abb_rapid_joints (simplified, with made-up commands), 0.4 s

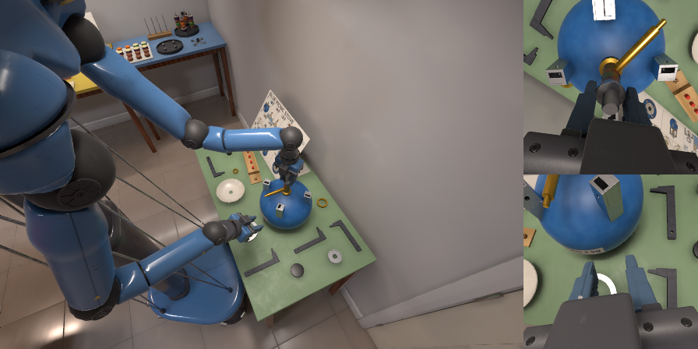R joints -17 -31 106 -1 -29 5, 365 -128 183, 68 21 -70, 24 -97 -5, 36. L joints -29 29 67 0 -97 -120, 542 -43 268, -1 0 -100, -51 86 0, 35. Torso joints 845. Base. Camera 257 -518 1046, 21 56 -80, 92 -40 -4
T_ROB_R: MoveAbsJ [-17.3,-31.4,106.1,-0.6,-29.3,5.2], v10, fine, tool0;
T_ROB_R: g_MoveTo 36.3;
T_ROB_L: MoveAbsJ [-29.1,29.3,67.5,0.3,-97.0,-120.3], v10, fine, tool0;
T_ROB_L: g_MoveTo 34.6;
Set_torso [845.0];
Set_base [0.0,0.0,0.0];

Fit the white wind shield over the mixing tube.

T_ROB_L: MoveAbsJ [-29.1,29.3,67.7,0.4,-97.2,-120.7], v10, fine, tool0;
T_ROB_L: g_MoveTo 49.6;
